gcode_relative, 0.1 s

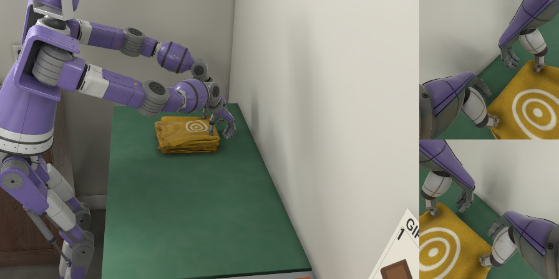R 634 -1 66, -19 7 -98, 98 11 -18, 45, tips 15 17 124, 21 77 125, 4 77 125, -13 78 122. L 648 128 65, -20 1 -98, -89 41 19, 46, tips 15 -16 124, 21 -77 125, 4 -77 125, -12 -78 122. Base. Camera 94 -1563 985, 27 83 -50, 96 -28 4

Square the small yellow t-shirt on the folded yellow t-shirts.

T1 G91 G1 X1.0 Y-0.8 Z4.4 A-0.4 B-0.5 C0.0 S46.2
T2 G91 G1 X0.7 Y-0.4 Z5.5 A0.1 B-0.5 C0.5 S46.6
